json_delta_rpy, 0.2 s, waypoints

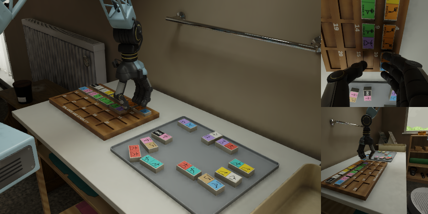R 747 74 838, 4 -1 -100, 96 -26 5, 40, tips 0 -33 176, 30 30 178, 0 30 178, -30 31 178. Camera -145 -607 1365, 76 47 -44, 53 -85 1

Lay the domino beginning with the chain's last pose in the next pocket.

{"arm": {"position": {"x": -0.5, "y": -117.1, "z": 1.2}, "rotation": {"roll": 0.0, "pitch": -0.4, "yaw": 0.4}, "thumb": {"thumb_x": 0.0, "thumb_y": 0.1, "thumb_z": 0.1}, "index": {"index_x": 0.0, "index_y": 0.1, "index_z": -0.1}, "middle": {"middle_x": 0.0, "middle_y": -0.7, "middle_z": -0.1}, "ring": {"ring_x": 0.0, "ring_y": 0.1, "ring_z": -0.1}}}
